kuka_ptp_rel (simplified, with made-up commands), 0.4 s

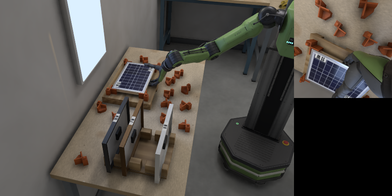R joints 33 42 67 -89 -119, 505 -652 111, 14 -96 -25, -6 24 -97, 96, tips 15 -12 123, 21 108 122, 4 107 126, -13 108 122. Torso joints 642. Base. Camera 1554 44 972, -64 -43 -64, -56 83 0

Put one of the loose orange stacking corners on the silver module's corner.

PTP_REL {A1 -1.51, A2 0.14, A3 9.70, A4 -8.80, A5 6.05}
SET_index({index_x 0.0, index_y 0.1, index_z 2.2})
SET_middle({middle_x 0.0, middle_y -2.3, middle_z 0.1})
SET_ring({ring_x -0.1, ring_y -1.1, ring_z -0.2})
